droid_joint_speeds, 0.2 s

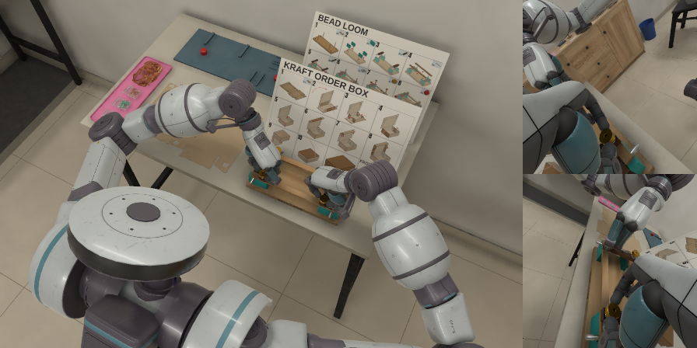R joints 95 67 -46 127 98 -73 -16, 586 -203 883, 1 0 -100, 32 95 0, 9, tips 24 37 133, 26 81 134, 9 53 87. L joints 103 34 -54 115 101 -87 -33, 587 -10 882, 0 1 -100, 34 94 1, 10, tips 24 -37 132, 26 -81 134, 9 -54 83. Torso joints 251. Base. Camera -41 -398 2068, 45 28 -85, 47 -88 -5

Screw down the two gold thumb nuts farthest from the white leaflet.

[0.10, -0.44, 0.00, -0.51, 0.74, -0.81, -1.64, 0.93, 0.000, 0.000, 0.000, 0.000, 0.000, 0.000, 0.000, 0.000, 0.000, -0.06, 0.30, 0.00, 0.55, -0.93, 0.46, 1.84, 0.92, 0.000, 0.000, 0.000, 0.000, 0.000, 0.000, 0.000, 0.000, 0.000, 0.000, 0.000, 0.000, 0.00]
